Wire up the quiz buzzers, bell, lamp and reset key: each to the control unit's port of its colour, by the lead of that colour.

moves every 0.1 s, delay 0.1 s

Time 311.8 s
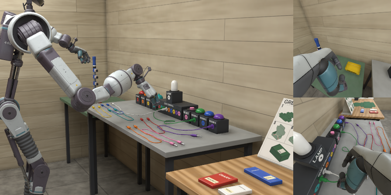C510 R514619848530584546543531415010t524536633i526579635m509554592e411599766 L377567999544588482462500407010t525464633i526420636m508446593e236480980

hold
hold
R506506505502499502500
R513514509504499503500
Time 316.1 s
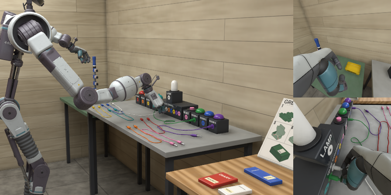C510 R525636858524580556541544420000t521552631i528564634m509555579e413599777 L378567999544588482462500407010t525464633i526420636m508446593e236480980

Rt506512493i503487491m500500503
Rt504498500i500503498m500499507
Rt503487503i498515501m500497510
Rt503485504i498516501m499499510
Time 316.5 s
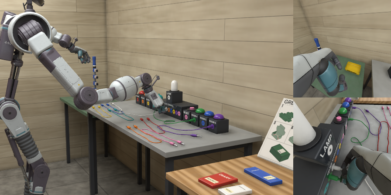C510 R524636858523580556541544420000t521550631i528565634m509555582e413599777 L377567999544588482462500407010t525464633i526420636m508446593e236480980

Rt502487502i498513501m499500507
Rt500495500i499504500m500501504
Rt500500499
R500498499
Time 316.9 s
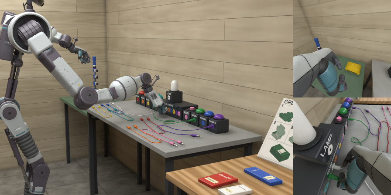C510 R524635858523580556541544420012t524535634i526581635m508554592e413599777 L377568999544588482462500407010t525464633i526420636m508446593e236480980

R499492496i500499500
R497486492
R493482489499500499500e500499486
R488482487496500498500
